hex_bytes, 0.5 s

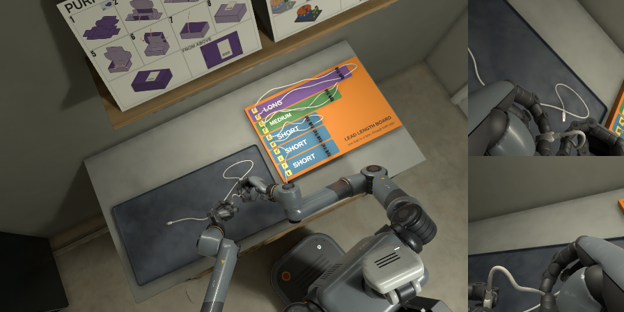R -50 1374 259, -69 63 -36, -28 23 93, 0, tips 17 39 107, 24 50 109, 6 45 63, -14 43 56. L -72 1339 219, 73 42 54, 64 -71 -31, 0, tips 16 -35 106, 25 -55 108, 6 -44 71, -13 -40 63. Base. Camera 1508, -5 96 29, 100 5 0

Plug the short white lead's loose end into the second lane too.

8467EC7C58057C67CEFE680080080080080080080080080080080080080D7FE7DF849791873FFF8008008008008008008007FF7D87FF7F97D8800800800
